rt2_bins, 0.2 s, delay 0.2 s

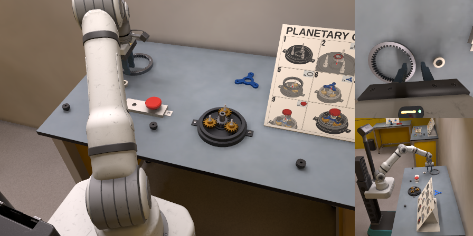R 623 323 32, 0 0 -100, -99 -15 0, 36. Camera -187 -273 710, 64 33 -70, 39 -92 -7

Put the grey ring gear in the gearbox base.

0 128 128 125 128 128 128 171
